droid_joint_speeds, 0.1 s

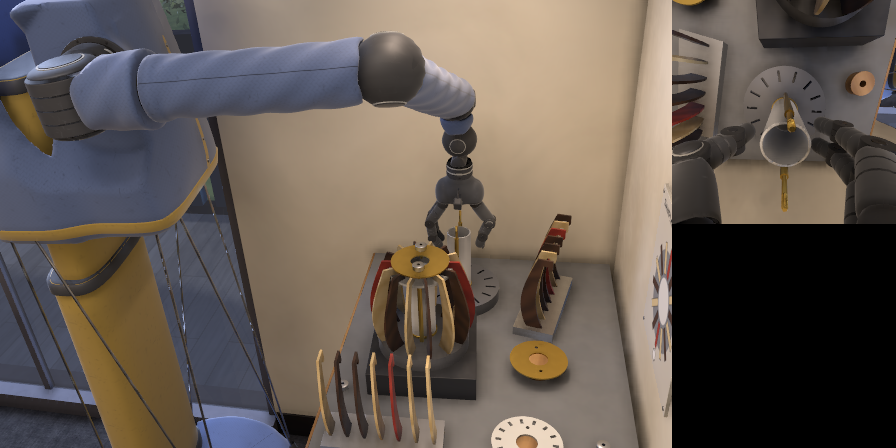R joints 95 4 -119 87 -61 6 0, 747 127 166, -1 1 -100, -99 11 1, 75, tips 0 -49 176, 15 48 178, -15 48 178. Torso joints 888. Base. Camera 760 -1311 1071, -18 84 -51, 98 16 -10

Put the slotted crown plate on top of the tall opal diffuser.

[0.13, 0.04, 0.10, 0.09, -0.11, 0.08, 0.04, 0.50, 0.000, 0.000, 0.000, 0.000, 0.000, 0.000, 0.000, 0.000, 0.000, 0.000, 0.000, 0.000, 0.00]
